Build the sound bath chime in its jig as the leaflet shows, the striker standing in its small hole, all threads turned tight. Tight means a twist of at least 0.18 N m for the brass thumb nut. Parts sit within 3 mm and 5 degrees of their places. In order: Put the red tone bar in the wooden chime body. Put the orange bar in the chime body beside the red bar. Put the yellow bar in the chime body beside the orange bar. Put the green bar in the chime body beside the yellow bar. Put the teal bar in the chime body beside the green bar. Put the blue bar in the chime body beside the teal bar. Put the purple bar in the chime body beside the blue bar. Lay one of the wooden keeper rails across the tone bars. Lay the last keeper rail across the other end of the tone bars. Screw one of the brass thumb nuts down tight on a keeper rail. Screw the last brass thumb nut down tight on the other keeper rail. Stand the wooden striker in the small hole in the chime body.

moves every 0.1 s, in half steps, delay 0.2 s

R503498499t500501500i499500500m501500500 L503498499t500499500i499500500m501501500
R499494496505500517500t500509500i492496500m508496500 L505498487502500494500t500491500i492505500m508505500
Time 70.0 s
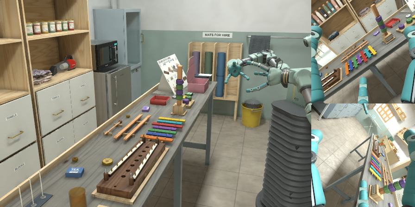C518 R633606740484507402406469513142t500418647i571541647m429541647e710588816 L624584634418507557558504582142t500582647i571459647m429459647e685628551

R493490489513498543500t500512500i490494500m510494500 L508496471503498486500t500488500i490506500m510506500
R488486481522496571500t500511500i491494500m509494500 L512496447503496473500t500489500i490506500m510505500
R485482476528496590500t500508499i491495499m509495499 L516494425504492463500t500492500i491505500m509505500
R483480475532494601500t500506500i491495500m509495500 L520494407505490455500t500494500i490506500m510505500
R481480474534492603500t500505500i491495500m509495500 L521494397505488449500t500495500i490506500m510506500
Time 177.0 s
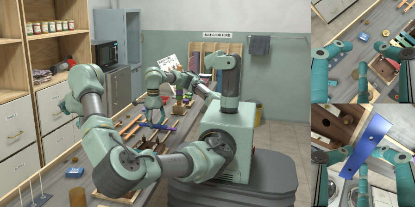C518 R498636598500600500532500595033t500472647i520512645m481511646e545593644 L436584489468567567564463568043t500530647i526485646m475485647e481585398

R467516382e392522426
R472530405
R484542437i499494499m502494498
R492544463
R497532484
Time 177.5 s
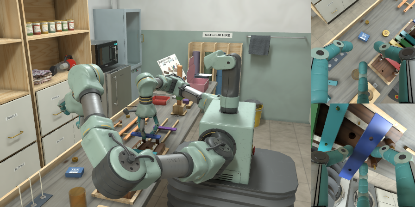C518 R490638570500600501532499595033t500472647i520512645m481511646e521595630 L435584489468567567564463568043t500530647i526485646m475485647e481584398

hold
Rt500509497i494497497m506496497
hold
hold
Ri497495499m503495498
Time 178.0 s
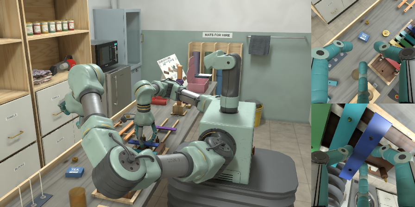C518 R488644565500600500532500595033t500472647i520512646m481511646e517599627 L436584489468567567564463568043t500530647i526485646m475485647e481584398

R504498501i497496499m504495498
R506498502
hold
R506498502
hold
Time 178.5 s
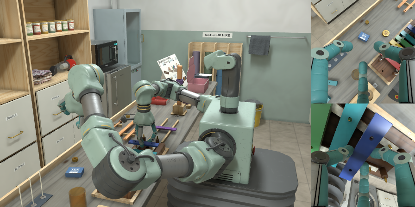C518 R488644565500600500532500595030t500473647i517513645m484512645e517599627 L436584489468567567564463567043t500530647i526485646m475485647e481585398

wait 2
R502504505499500504500
R502510507496502505500
R502516507
R502516505
R503514503
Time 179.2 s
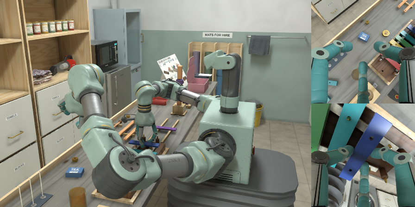C518 R488645565499600500532501595030t500473647i517513645m484512645e518600628 L436584489468567567564463567043t500530647i526485646m475485647e481585398

R502514501499500502500
R502512501
R502512501
hold
hold
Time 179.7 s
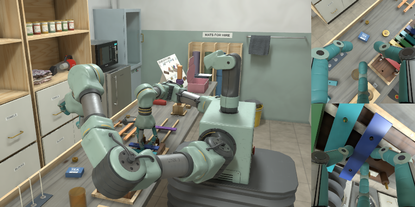C518 R488649566497600498533502595030t500473647i517513645m484512645e519603629 L436584489468567567564463567043t500530647i526485646m475485647e481585398

hold
hold
Rt500504499i499498499m501497499
R504498501t500499500i499500500m501500500
Rt500498500i501501500m499501500
Rt500498500i503501500m497501500
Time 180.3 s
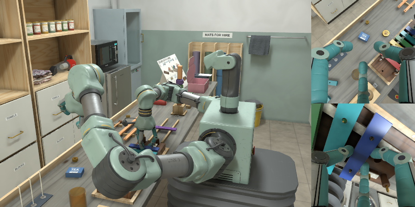C518 R488650566497600498532503595030t500473647i517513645m484512645e519604629 L436584489468567567564463567043t500530647i526485646m475485647e481585398

R502498501t500497500i504502500m496502500
Rm497501500
Ri502501500
Rt500498500
R502488501t500497500
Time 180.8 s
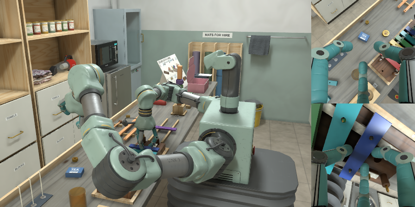C518 R488650566497600498533503595037t500470647i520515645m481514645e519604629 L436584489468567567564463567043t500530647i526485646m475485647e481585398

R504470501
R506446508500504500500
R510424520500510500500t500501500i501500500m497501500
R515422541498530499500t500502500i503500501m495501501
R524440566498560499500t500503500i504500501m495501501
R528466582497588497500m496500501
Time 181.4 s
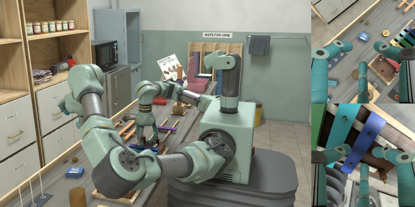C518 R488644567497600498534503594040t500467647i521515645m480515645e520599630 L435584489468567567564463567043t500530647i526485646m475485647e481585398

R531486592497606497500e569520552
R533496594499612497500
R533498594499612496500i501500501
R533498594499612496500
R533498592499612497500
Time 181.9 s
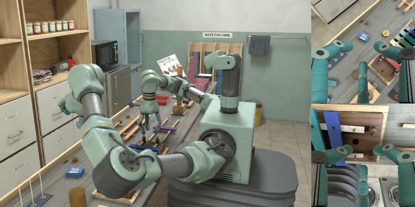C518 R493636582497600498579503562043t500470647i525515646m475515646e532598639 L436584489468567567564463567043t500530647i526485646m475485647e481585398

R533500592499612497500
R531498592501612498500
R531498594499612497500
R531498594501612498500
R531498594499614497500m499500501
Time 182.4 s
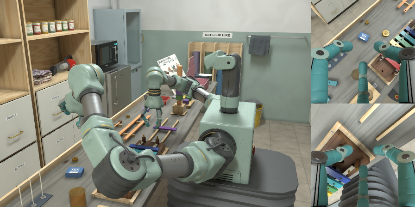C518 R499636601498600498599502488043t500470647i526515647m475515646e548602647 L436584489468567567564463567043t500530647i526485646m475485647e481585398

R533498592501614496500
R531498592501612498500m499500500e567496513
R531498592501612498500e564496512
R531498592501612498500e562496509
R531500592501612498500e555496507
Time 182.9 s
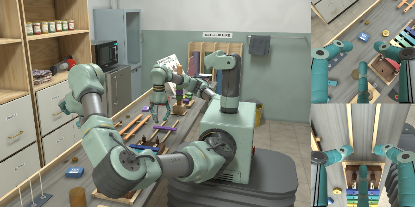C518 R505636619499600499562500421044t500470647i526515647m474515647e563604651 L436584489468567567564463568043t500530647i526485646m475485647e481585398

R531512587501606498500e551504505
R529526580501596498500e547512504
R524544564501574498500
R518564546501550498500
R512570527502528501500
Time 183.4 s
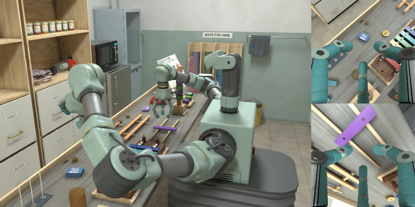C518 R511638638500600499491499400044t500470647i526515647m474515646e575604653 L436584489468567567564463568043t500530647i526485646m475485647e481584398

R505564515502512501500
R504546506
R502526501
hold
hold
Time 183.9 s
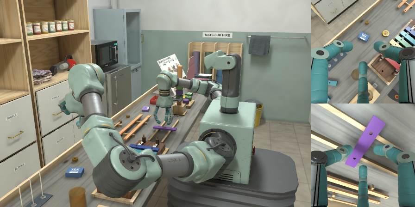C518 R513651644500600500469500405044t500470647i526515647m474515646e581609653 L436584489468567567564463568043t500530647i526485646m475485647e481585398

hold
hold
hold
R501496496
R499496496
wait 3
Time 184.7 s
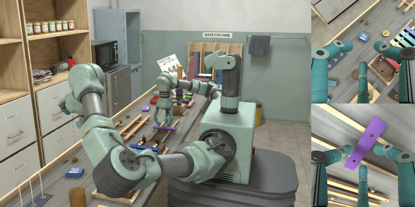C518 R513652644500600500469500405044t500470647i526515647m474515646e581610653 L436584489468567567564463568043t500530647i526485646m475485647e481585398

hold
R501510496
R501520496500502500500
R502528494
R501526496
R501522498
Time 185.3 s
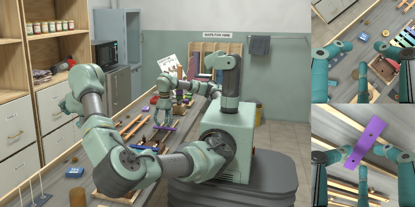C518 R513653644500600500469500405044t500470647i526515647m474515646e581610653 L436584489468567567564463568043t500530647i526485646m475485647e481585398

R501518498
R501516498
R503514499
hold
hold
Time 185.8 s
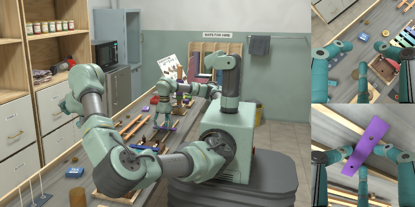C518 R513658643500600500468500405044t500470647i526515647m474515646e581612653 L436584489468567567564463568043t500530647i526485646m475485647e481585398

hold
Rt500505500i497498500m501499501
Ri496497500m502498501
Rt500506500m502498501
Rt500502499i499498499m500499500
Rt500506497i495496497m503497498
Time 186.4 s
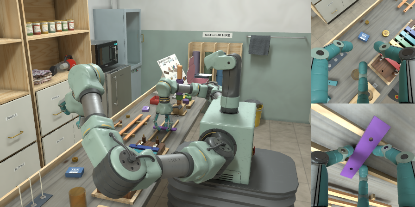C518 R513659643500600500468500405039t500472647i523514646m477514646e582612653 L436584489468567567564463568043t500530647i526485646m475485647e481585398

Rt500508496i493495496m506495497
Rt500507497
Rt500505498i498496499m502496499
R501498498t500505499
hold
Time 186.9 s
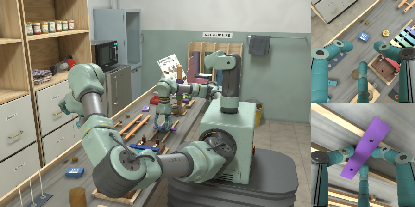C518 R513660643500600500468500405034t500474646i519514645m480514645e582612653 L436584489468567567564463568043t500530647i526485646m475485647e481585398

Ri499495500m500496500
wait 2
R503480499t500507498i498495499m502495499
R501458496t500508497i498494498m503494498
R500426494i499495498m502495498
R498404487t500506498i500496499m500496499
R492390468
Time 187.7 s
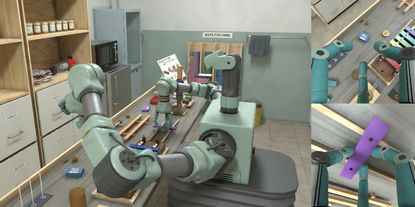C518 R513656643500600500468500405033t500473647i519513646m480513645e581612653 L436584489468567567564463568043t500530647i526485646m475485647e481585398

R485390442t500507498i499495499m501495499
R472416410t500508498i499494499e434458494
R465448384t500509497m502494498e420468491
R462478368t500508497e409482487
R460490361
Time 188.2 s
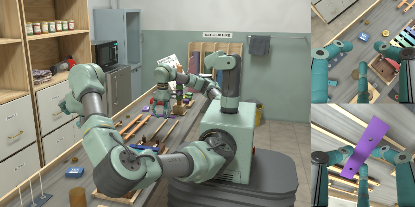C518 R509637634500600500468500405034t500473647i520512646m480513645e574604653 L436584489468567567564463568043t500530647i526485646m475485647e481585398

R460496361m501495499
R459498358
R459498358e376498456
R459498358e374494447
R460498361499502502500e372500436
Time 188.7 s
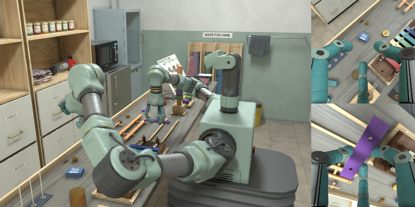C518 R501636606500600500468500405034t500472647i520512646m480512645e553602649 L436584489468567567564463568043t500530647i526485646m475485647e481584398

R461500365e375504428
R467516382
R473532403
R483544435
R491544461
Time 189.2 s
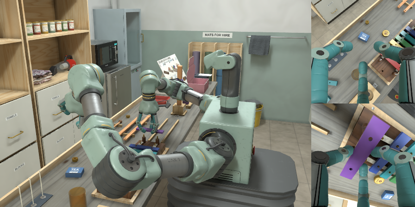C518 R493637579500600501467501405034t500473647i520512646m480512645e528602637 L436584489468567567564463568043t500530647i526485646m475485647e481584398

R497530484
R501516496
hold
hold
hold
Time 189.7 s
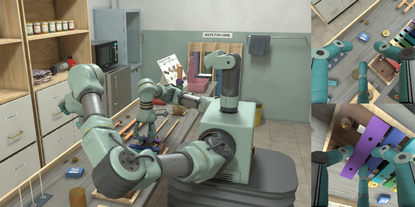C518 R490644573500600500467500406034t500473647i520512646m480512645e521608631 L436584489468567567564463568043t500530647i526485646m475485647e481584398

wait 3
R504498501
hold
hold
R502504501503500497500
R500510500506500494500
R500514500506500494500e491490490
R500514500e497490497
R502514501
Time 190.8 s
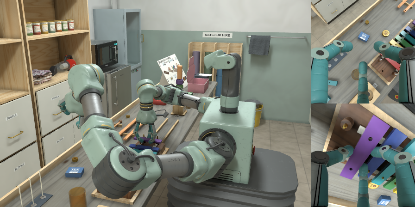C518 R491645573501600501467502406034t500473647i520512646m480512645e521608631 L436584489468567567564463568043t500530647i526485646m475485647e481584398

R502514501501500498500
R502512501
R502512501
hold
hold
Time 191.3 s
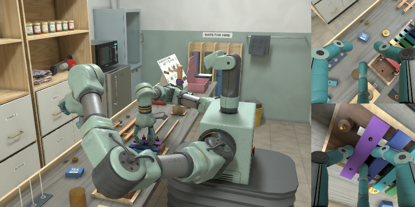C518 R490648573503600503467504406034t500473647i520512646m480512645e520608631 L436584489468567567564463567043t500530647i526485646m475485647e481585398

hold
hold
Rt500505499i500497500m500497500 L518514504500502500500t500503500i503498500m497498500
R502496501t500499500i500499500m501500500 L533532508499502497500
R504480501t500498500i501501500m499501500 L555560511498504495500
R502460505t500497500i503501500m497501500 L571578515496506494500
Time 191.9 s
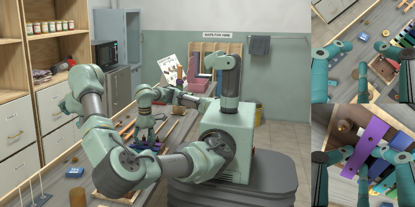C518 R490650573503600503467504406034t500472647i520512646m480512645e520608631 L436585489468567567564463567045t500531647i526485646m474485647e481585398

R501434515500498500500m497501500 L583594517496508494500
R499420532500492500500t500505499m499499501 L591600519496510494500
R494432566498470499500t500506498i496497499m502498500 L589598519496510492500
R489454598497448501500t500504499i499499500m500499501 L583592517496508492500
R483478626496430501500t500502500i498498500m502499500 L567574513498506495500
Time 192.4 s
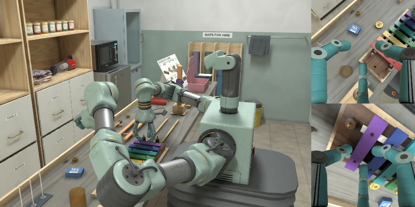C518 R490642575503600503468504405039t500470647i523513646m478514645e521602631 L449601492473569567565462566050t500533647i528483646m472483647e484591393

R482490636496422501500t500505499i495497498m505497498 L551554512498506495500
R482494640496418501500t500501500i499500500m501499500 L532530507499504497500
R482496640497416501500t500499501i502501501m499501501
R482498640497414501500
R482498640499414502500m498501501
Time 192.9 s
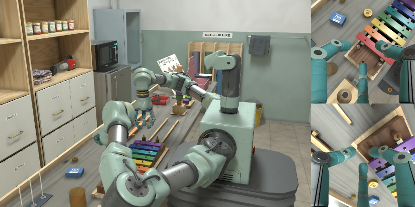C518 R487636597503600502511501401028t500477646i518510645m481511645e537594641 L462615494478571567567461563050t500533647i528483646m472483647e487597390

R482498640499414502500
R482498640499414502500
R483498638499416502500 L502498501
R483500634499418502500
R485510622499426502500
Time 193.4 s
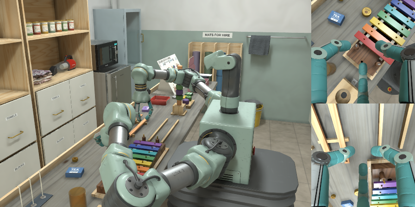C518 R482636625501600501564500423034t500475647i522512646m479512647e548590645 L462616494479571567567461563050t500533647i528483646m472483647e487597390

R488526602499438502500
R491546573501456503500
R493562549501472503500
R496564528
R499554515
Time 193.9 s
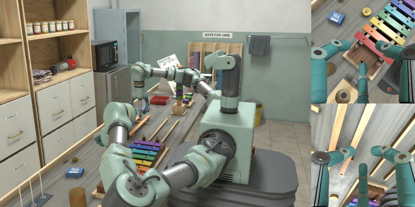C518 R479640649500600499592499462034t500475647i522512646m479512647e549589645 L462616495479571567567461563050t500533647i528483646m472483647e487597390

R501534504
hold
R503504499
hold
R503498499
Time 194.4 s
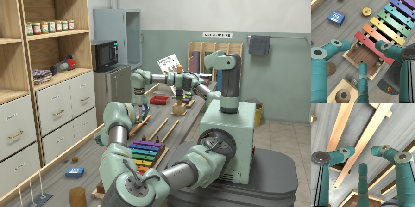C518 R478650652500600500595500467034t500475647i522512646m479512647e549595646 L462616495479571567567461563050t500533647i528483646m472483647e487597390

hold
hold
hold
R501496496
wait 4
R499512496500498500500
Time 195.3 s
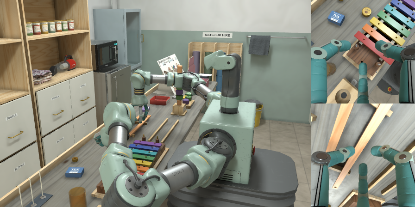C518 R478650652500600500594500467034t500475647i522512646m479512647e549595646 L462616495479571567567461563050t500533647i528483646m472483647e487597390

R496526492
R497536490501498498500
R496534492
R499528496
R501524498
R501520498
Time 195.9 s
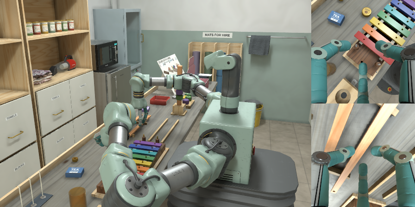C518 R478654651500600500595500468034t500475647i522512646m479512647e548597646 L462616495479571567567461563050t500533647i528483646m472483647e487597390

R503516499
R503510499
hold
hold
Rt500505500i497498500m504498500
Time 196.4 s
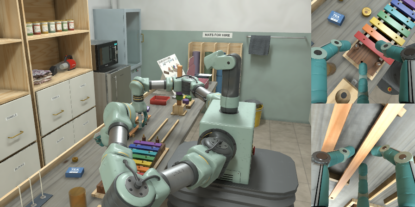C518 R477659651501600500595500468034t500475647i522512646m479512647e548600647 L462616495479571567567461563050t500533647i528483646m472483647e487597390

Rt500506500i496498500
Rt500506500i496498500m504497500
Ri496498500m505497500
Rt500500499i496497500m500499500
Rt500505498i496497498m504497498
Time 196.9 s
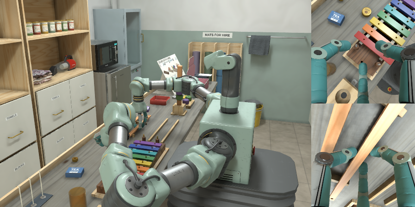C518 R477660651500600500595500468027t500479647i519511647m482511647e548600647 L462616495479571567567461563050t500533647i528483646m472483647e487597390

Rt500508497i495496497m505496497
Ri497497497
R501498498
Ri498496499m503495498
hold
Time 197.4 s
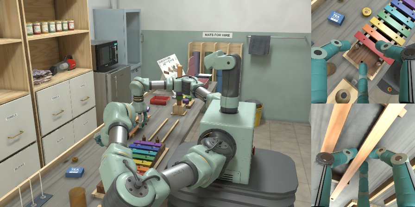C518 R477660651500600500595500468022t500480647i515510646m485510646e548600647 L462616495479571567567461563050t500533647i528483646m472483647e487597390

Ri498495499
hold
R503488499
R503470499
R501444496
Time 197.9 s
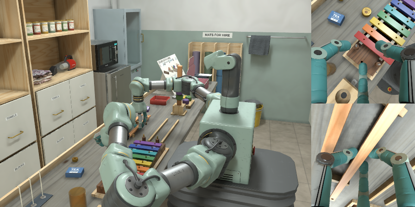C518 R477660651500600500595500468021t500480647i515510646m485510646e548600647 L462616495479571567567461563050t500533647i528483646m472483647e487597390

R501418492i499495498m501494498
R501398479
R501386460
R501398432i496497498m504497498
R497426401
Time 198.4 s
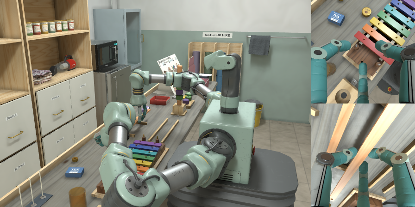C518 R477649650500600500595500468021t500480647i515510645m485510646e548594646 L462616495479571567567461563050t500533647i528483646m472483647e487597390

R495458377499502502500
R494482362 L503498499
R495494358499502502500
R496498356501502503500
R496498356
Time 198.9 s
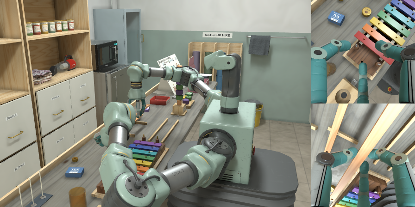C518 R476635628499600500595501467020t500480647i514510645m486510645e545587643 L462616494479571567567461563050t500533647i528483646m472483647e487597390

R496498356
R496498356499502502500
R495498358
R495498358499502502500
R495498358499502502500
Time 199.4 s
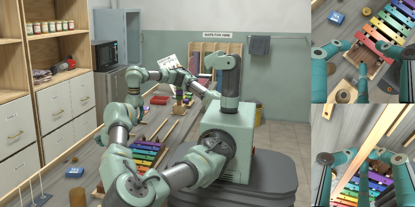C518 R474635600498600502594502466020t500480647i514510645m487510645e535587638 L462616494479571567567461563050t500533647i528483646m472483647e487597390

R496498356499502502500
R497498357499502502500e414510425
R497496359499502502500
R496496361499502502500
R496500373499502502500
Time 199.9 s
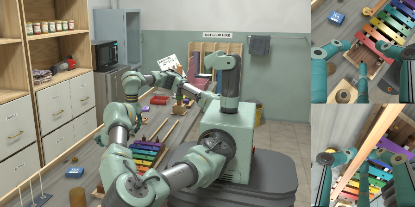C518 R473635571497600502594504465020t500480647i514510645m487510645e519587626 L462616494479571567567461563050t500533647i528483646m472483647e487597390

R496506391499502502500
R500514417
R500524445
R501524468
hold
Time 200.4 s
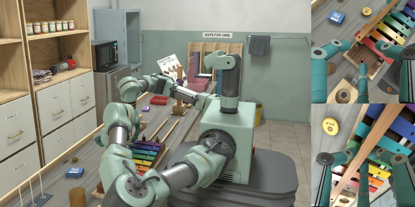C518 R472637548496600502593504464020t500480647i514510645m487510645e506588610 L462616494479571567567461563050t500533647i528483646m472483647e487597390

R502506494499500502500
hold
hold
hold
hold
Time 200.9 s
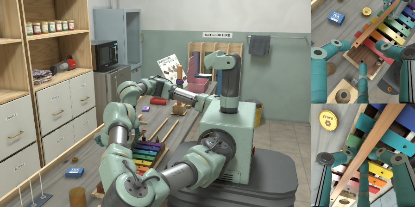C518 R471640545495600502593505464020t500480647i514510645m487510645e503590607 L462616494479571567567461563050t500533647i528483646m472483647e487597390

hold
R505498504
R504498506
hold
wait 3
R503500499
